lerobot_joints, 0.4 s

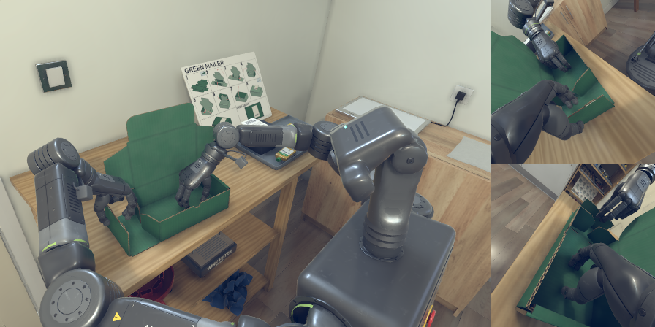R joints 101 32 -89 84 109 -59 -34, 559 -44 878, 3 1 -100, 17 99 1, 41, tips 15 19 125, 23 75 125, 6 75 125, -10 41 67, -21 39 60. L joints 96 29 -63 55 105 -97 -67, 600 179 935, 1 5 -100, 14 99 5, 34, tips 15 -22 124, 24 -71 125, 6 -72 125, -10 -40 66, -21 -39 60. Torso joints 182. Base. Camera 10 451 1531, 50 -66 -56, -75 -65 9
{"right_j1.pos": 100.9, "right_j2.pos": 31.5, "right_j3.pos": -88.6, "right_j4.pos": 83.5, "right_j5.pos": 109.3, "right_j6.pos": -58.7, "right_j7.pos": -33.9, "right_grip.pos": 43, "right_thumb_x.pos": 14.9, "right_thumb_y.pos": 18.7, "right_thumb_z.pos": 124.8, "right_index_x.pos": 23.4, "right_index_y.pos": 74.6, "right_index_z.pos": 125.5, "right_middle_x.pos": 6.4, "right_middle_y.pos": 75.4, "right_middle_z.pos": 125.3, "right_ring_x.pos": -9.7, "right_ring_y.pos": 40.6, "right_ring_z.pos": 66.6, "right_little_x.pos": -20.9, "right_little_y.pos": 38.6, "right_little_z.pos": 59.7, "left_j1.pos": 96.0, "left_j2.pos": 28.7, "left_j3.pos": -62.9, "left_j4.pos": 55.4, "left_j5.pos": 105.2, "left_j6.pos": -97.3, "left_j7.pos": -67.2, "left_grip.pos": 36, "left_thumb_x.pos": 15.1, "left_thumb_y.pos": -22.2, "left_thumb_z.pos": 124.4, "left_index_x.pos": 23.6, "left_index_y.pos": -71.2, "left_index_z.pos": 125.3, "left_middle_x.pos": 6.4, "left_middle_y.pos": -71.6, "left_middle_z.pos": 125.2, "left_ring_x.pos": -10.0, "left_ring_y.pos": -40.2, "left_ring_z.pos": 66.2, "left_little_x.pos": -21.4, "left_little_y.pos": -38.9, "left_little_z.pos": 59.9, "t1.pos": 181.7, "forward.pos": 0.0, "left.pos": 0.0, "turn_left.pos": 0.0}

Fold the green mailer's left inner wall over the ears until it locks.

{"right_j1.pos": 99.8, "right_j2.pos": 31.9, "right_j3.pos": -88.7, "right_j4.pos": 83.8, "right_j5.pos": 109.2, "right_j6.pos": -57.7, "right_j7.pos": -34.6, "right_grip.pos": 42, "right_thumb_x.pos": 15.2, "right_thumb_y.pos": 19.5, "right_thumb_z.pos": 125.1, "right_index_x.pos": 23.4, "right_index_y.pos": 74.6, "right_index_z.pos": 125.5, "right_middle_x.pos": 6.5, "right_middle_y.pos": 75.9, "right_middle_z.pos": 125.3, "right_ring_x.pos": -9.8, "right_ring_y.pos": 40.6, "right_ring_z.pos": 66.4, "right_little_x.pos": -20.7, "right_little_y.pos": 38.6, "right_little_z.pos": 59.8, "left_j1.pos": 95.7, "left_j2.pos": 28.6, "left_j3.pos": -63.0, "left_j4.pos": 55.0, "left_j5.pos": 105.0, "left_j6.pos": -97.5, "left_j7.pos": -67.4, "left_grip.pos": 26, "left_thumb_x.pos": 15.1, "left_thumb_y.pos": -27.2, "left_thumb_z.pos": 124.4, "left_index_x.pos": 23.6, "left_index_y.pos": -66.2, "left_index_z.pos": 125.3, "left_middle_x.pos": 6.4, "left_middle_y.pos": -66.6, "left_middle_z.pos": 125.2, "left_ring_x.pos": -10.0, "left_ring_y.pos": -40.2, "left_ring_z.pos": 66.3, "left_little_x.pos": -21.1, "left_little_y.pos": -38.9, "left_little_z.pos": 60.2, "t1.pos": 181.2, "forward.pos": 0.0, "left.pos": 0.0, "turn_left.pos": 0.0}
